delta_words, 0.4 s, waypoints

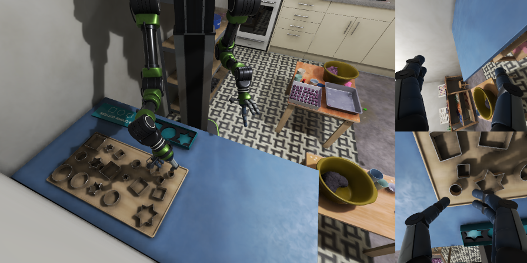R -128 722 398, 0 100 0, -89 0 45, 41, tips 0 -30 145, 12 28 147, -12 28 147. L 277 671 645, 17 32 -93, -6 95 31, 126, tips 0 75 145, 12 -74 147, -12 -74 147. Base. Camera 1612, 1 77 64, 100 -1 0

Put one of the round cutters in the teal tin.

R left 4 down 23 tipaway 0 close 1t500500500i500500500m500500500 L right 1 tipaway 0 B500500500
